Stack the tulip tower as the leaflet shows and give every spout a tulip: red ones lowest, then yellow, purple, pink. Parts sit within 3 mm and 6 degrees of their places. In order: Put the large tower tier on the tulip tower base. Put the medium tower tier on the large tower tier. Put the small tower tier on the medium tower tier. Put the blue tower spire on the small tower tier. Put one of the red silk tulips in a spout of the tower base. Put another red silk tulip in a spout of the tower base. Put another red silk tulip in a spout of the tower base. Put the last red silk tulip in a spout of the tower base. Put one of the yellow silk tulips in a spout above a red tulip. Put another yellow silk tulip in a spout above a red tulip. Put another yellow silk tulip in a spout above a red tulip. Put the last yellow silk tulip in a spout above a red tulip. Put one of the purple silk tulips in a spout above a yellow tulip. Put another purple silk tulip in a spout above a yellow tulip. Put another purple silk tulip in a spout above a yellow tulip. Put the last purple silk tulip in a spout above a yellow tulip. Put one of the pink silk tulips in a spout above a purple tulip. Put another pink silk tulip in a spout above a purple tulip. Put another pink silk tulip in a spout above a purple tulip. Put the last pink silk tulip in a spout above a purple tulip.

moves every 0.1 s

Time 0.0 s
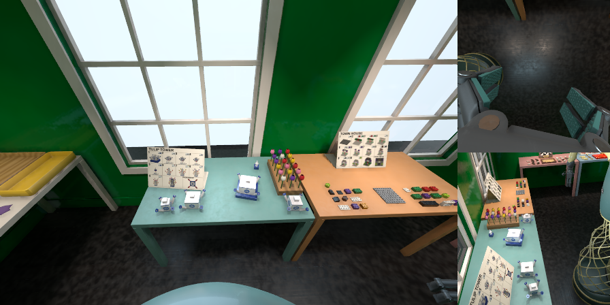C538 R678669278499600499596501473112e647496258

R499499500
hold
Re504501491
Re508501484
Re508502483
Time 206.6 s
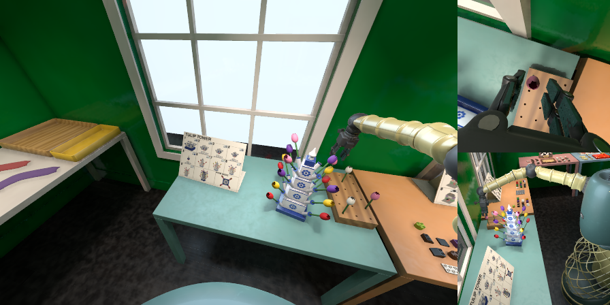C538 R662649435502599510597500477044e640558315

R499519499
R499526500
R499526500
R499521500e501515501
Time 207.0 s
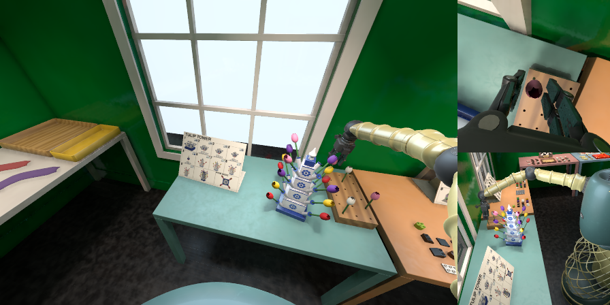C538 R661660434502600510597500477044e640563316

R500515499e501511501
R500507499e501505500
hold
hold
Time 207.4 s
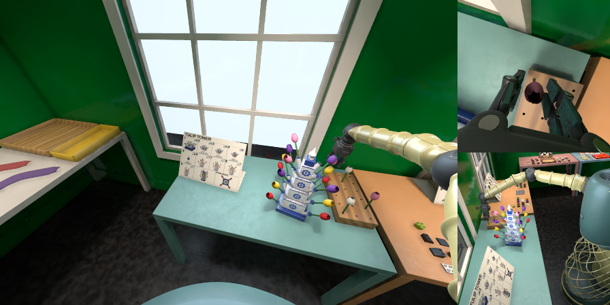C538 R661663434502599510597500477044e640566316

R500499500500500499481
hold
R499500500500500500500
hold
hold
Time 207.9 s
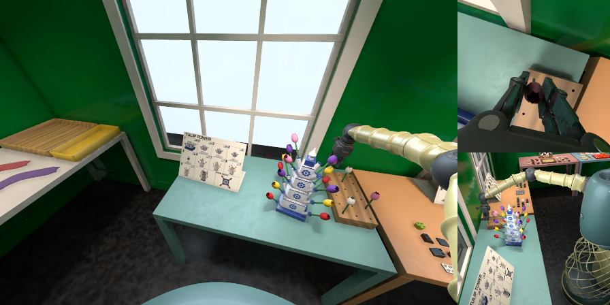C538 R661663434503599510597500477028e640566316

hold
R500488500
R500475500
R500462499
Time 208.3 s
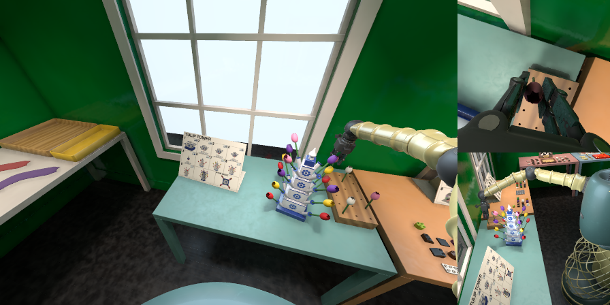C538 R661658434503599510597500477027e640563316

R498457497
R496450487501500500500e514466480
R495445475501500501500
R493443465504500502500
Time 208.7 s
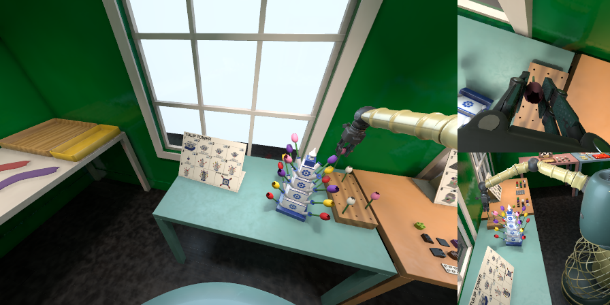C538 R660635427503599513597501476027e646548307

R489444461506500503500e531457445
R486447459508499504500e532464438
R484448458510499505500e531469434
R482450456510500505500e528476434
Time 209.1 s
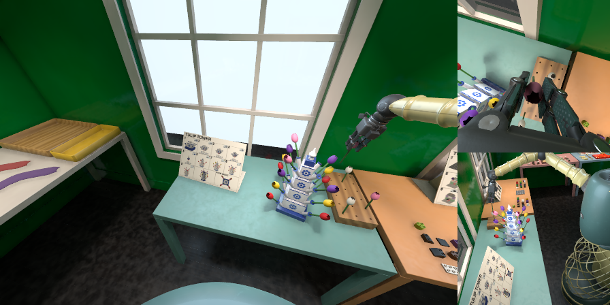C538 R654612410498596526597508478027e659531281

R479450457510500505500e525483434
R476452457511499505500e522489435
R474454455511499505500e520495435
R472457453511500505500e519501436
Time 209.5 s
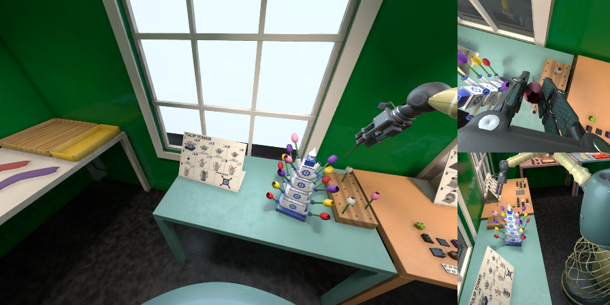C538 R644592391492590542596518480027e669525252

R470460453511500505500e517507438
R468465452510499505500e516513441
R465470451510499505500e515520443
R462476450510499505500e513526447
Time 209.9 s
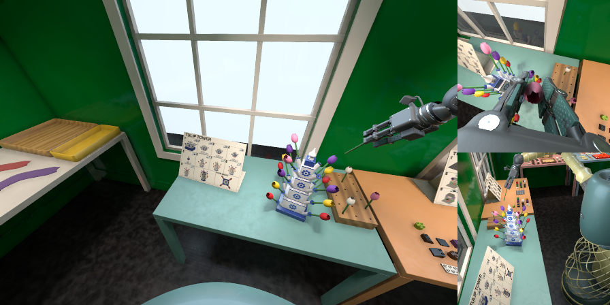C538 R630578370487581557595527484027e676530227

R459484449510499504500e512532451
R455495449508499504500e512538459
R454506452506499503500e511542470
R458519462e507531483
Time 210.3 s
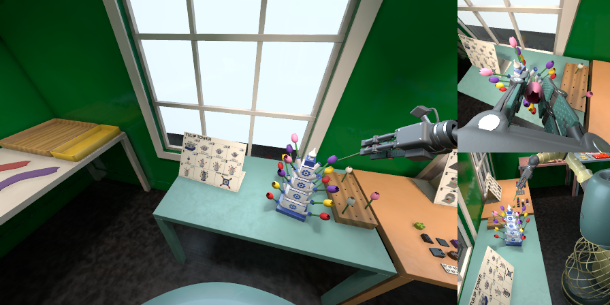C538 R612577349483573566594532488027e681546209

R465528474e504517493
R474528489
R484525500
R492518505
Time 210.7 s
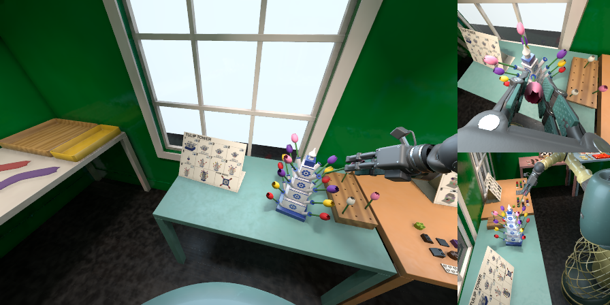C538 R603589345483574566594532488027e681549209

R496511505500500501500
R498506504
R498503502
R499501501
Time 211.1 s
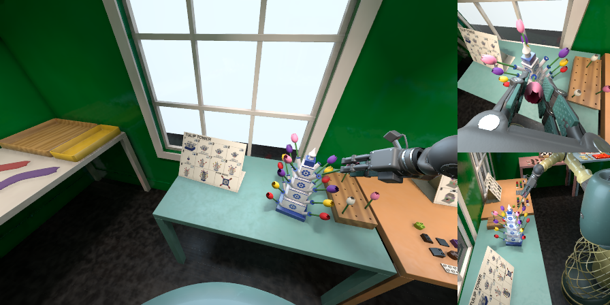C538 R602591347483573566594533488027e681548211

hold
hold
hold
R499504501
R499508502
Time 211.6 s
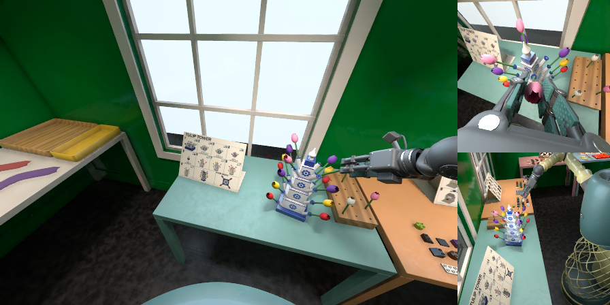C538 R602592347482573566594533488027e681548211

R498510504
R498510505
R498509505
R498507505
